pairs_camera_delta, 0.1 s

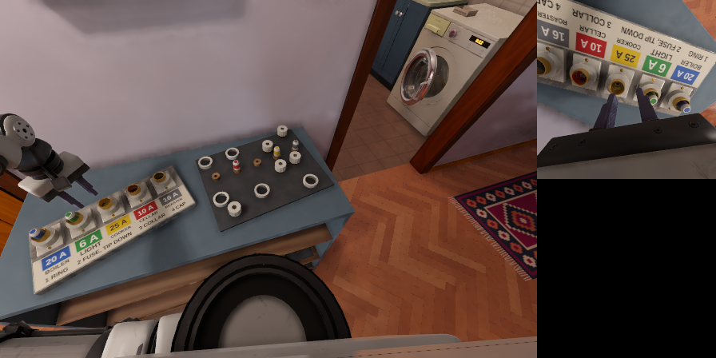R -494 50 577, 0 60 80, -39 73 -55, 33. Base. Camera 1419, 0 -60 -80

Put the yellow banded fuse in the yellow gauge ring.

position x=+53 y=-21 z=+16 rotation rx=+0.0 ry=+0.2 rz=-0.1 | base forward=+0 left=+0 turn_left=+0.0
